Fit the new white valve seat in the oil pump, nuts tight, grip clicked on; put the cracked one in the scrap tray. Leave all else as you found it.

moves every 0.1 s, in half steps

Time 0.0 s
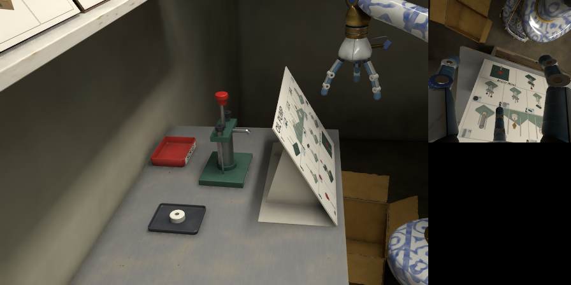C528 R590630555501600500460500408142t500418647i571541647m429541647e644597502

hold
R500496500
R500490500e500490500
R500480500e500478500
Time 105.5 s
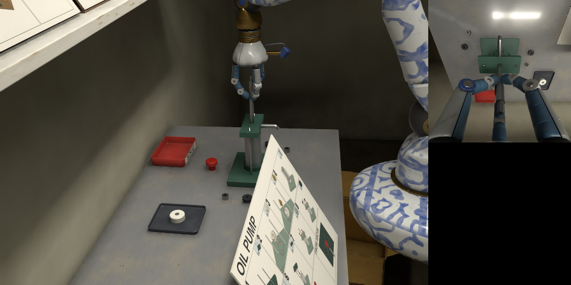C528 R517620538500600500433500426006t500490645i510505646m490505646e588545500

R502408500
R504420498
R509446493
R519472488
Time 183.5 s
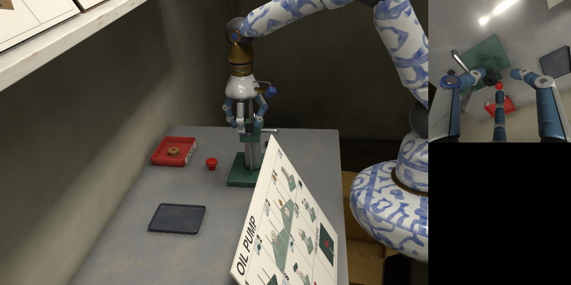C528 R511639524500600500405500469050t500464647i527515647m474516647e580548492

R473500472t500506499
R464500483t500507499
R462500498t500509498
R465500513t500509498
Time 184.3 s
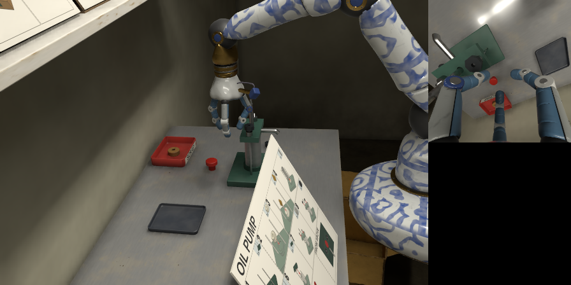C528 R501640526500600500405500469044t500471647i527515647m474516647e572552494

R524498524
R531500513t500499500
R534500503
R533500489
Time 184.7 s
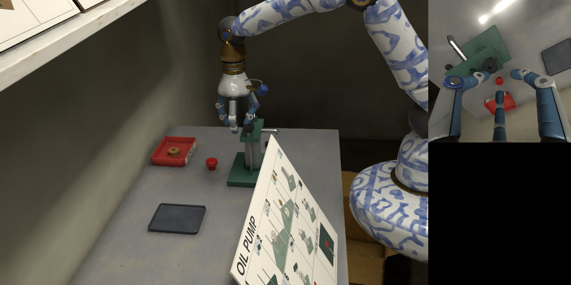C528 R507640529500600500405500469044t500472646i527515647m474516647e576550495

R528498475t500496501
R514498462
R500500460
R487500465t500503499
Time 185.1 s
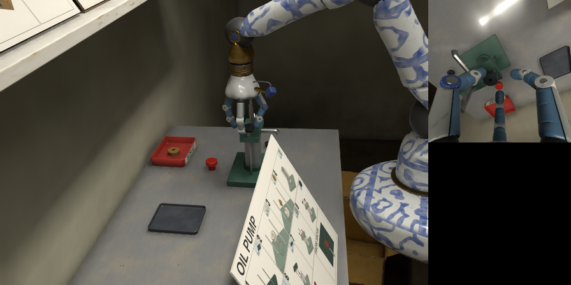C528 R511639524500600500405500469049t500464648i527515647m474516647e580548493

R475500472t500506499
R464500483t500507498
R459500496t500509498
R463500514t500509498
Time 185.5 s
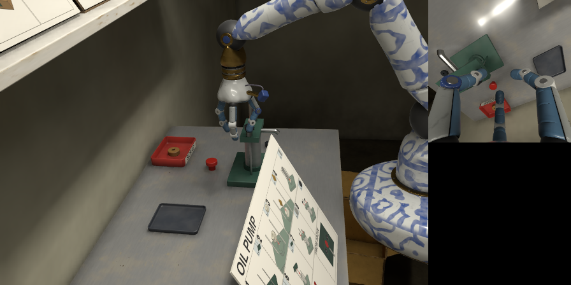C528 R504639520500600500405500469046t500468646i527515647m474516647e576550492

R472500525
R487500529t500499500
R499500532t500497501
R513498531
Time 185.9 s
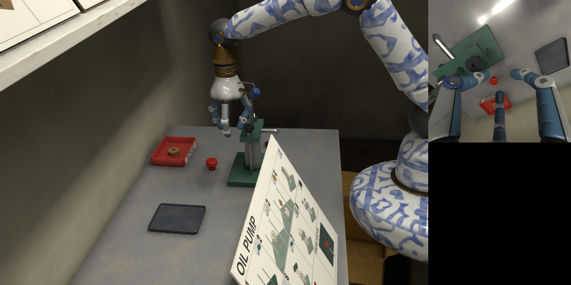C528 R501639526500600500405500469045t500471646i527515647m474516647e572552495

R522500524
R531500513
R534498503
R533500487
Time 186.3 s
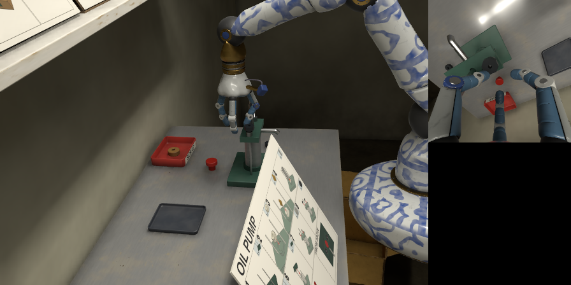C528 R507640529500600500405500469044t500471646i527515647m474516647e576550495

R528500475t500497501
R515500464t500498500
R500498460
R485498465
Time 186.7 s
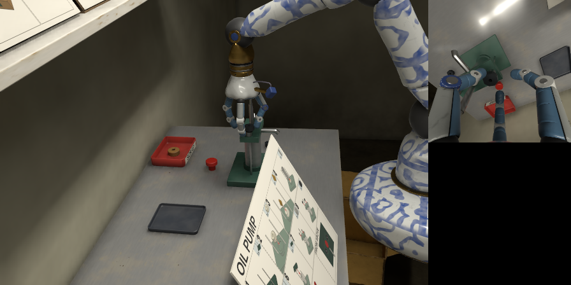C528 R511639524500600500405500469049t500464648i527515647m474516647e580548493

R473500472t500505499
R464500483t500507498e475512490
R462500498t500509498
R463500514t500509498
